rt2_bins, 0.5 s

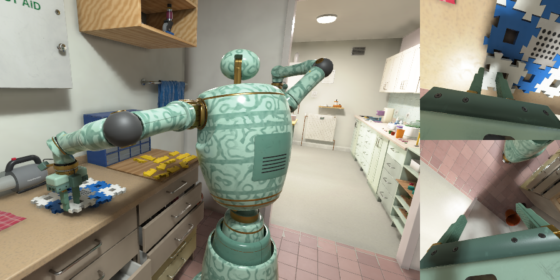R 326 -467 328, 0 0 -100, 0 100 0, 110. L 153 639 35, 0 -1 -100, 61 -79 1, 27. Base. Camera -662 593 445, 83 -50 -24, -51 -86 4

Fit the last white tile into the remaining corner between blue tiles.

0 128 128 128 128 128 128 0 128 128 126 128 128 128 223 128 128 128
